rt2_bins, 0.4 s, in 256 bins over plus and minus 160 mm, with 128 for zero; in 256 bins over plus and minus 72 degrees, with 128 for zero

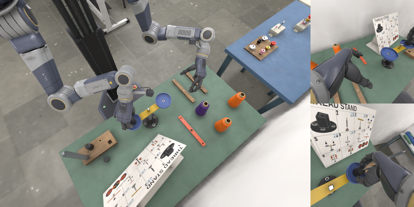R 451 -77 208, 1 8 -100, 59 -81 -6, 38, tips 14 20 124, 24 73 126, 7 73 125, -10 41 58, -22 41 53. L 454 274 203, -16 -59 -79, -96 26 0, 96, tips 15 11 124, 24 -103 125, 6 -104 125, -10 -40 66, -22 -39 60. Base. Camera 699 -112 900, -33 23 -92, 61 79 -1

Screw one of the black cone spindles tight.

0 128 127 128 128 128 131 149 128 128 128 127 127 128 128 128 128 128 128 132 128 127 130 128 128 128 128 128 128 0 128 128 128 128 128 128 128 128 128 128 128 128 128 128 128 128 128 128
